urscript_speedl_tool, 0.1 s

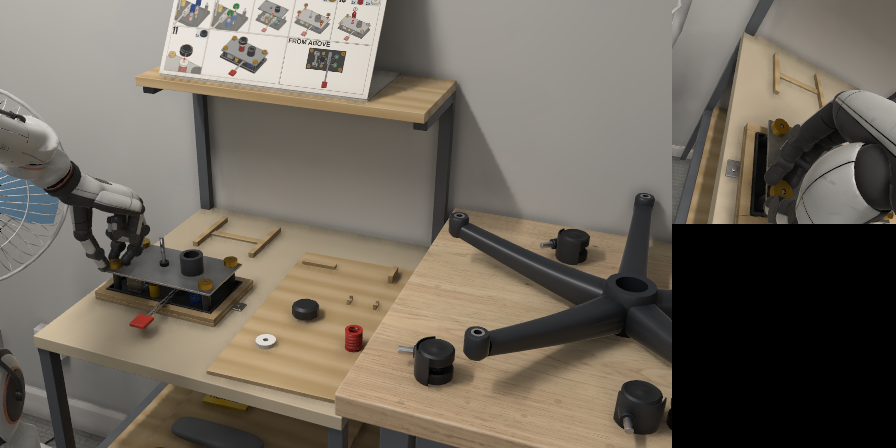R -407 708 1309, 0 100 0, 69 0 72, 13, tips 20 50 176, 33 79 177, 9 90 177, -14 61 80, -31 59 72. Base. Camera 785, 0 44 90, 100 -1 0

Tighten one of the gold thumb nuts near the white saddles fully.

speedl(in_tool([0.000, 0.000, 0.000, 0.00, 0.00, 0.00]), a=5)
rq_move(229)
set_thumb([0.008, -0.012, 0.000])
set_index([-0.008, 0.011, 0.000])
set_middle([0.007, 0.012, 0.000])
set_ring([0.000, 0.000, 0.000])
set_little([0.000, 0.000, 0.000])
set_base([0.000, 0.000, 0.00])
